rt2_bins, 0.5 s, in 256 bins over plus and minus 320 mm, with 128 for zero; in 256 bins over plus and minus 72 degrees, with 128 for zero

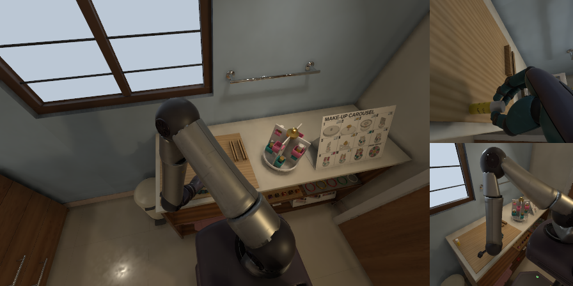R 358 106 69, -6 -52 -85, 91 -39 17, 15, tips 15 32 124, 23 62 125, 6 62 125, -10 42 57, -22 41 53. Base. Head -11 52. Camera 16 141 853, 60 -12 -79, -20 -98 0

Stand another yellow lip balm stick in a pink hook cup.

0 134 108 146 128 127 117 254 128 128 128 128 128 128 128 128 128 128 128 128 128 128 128 128 128 128 128 128
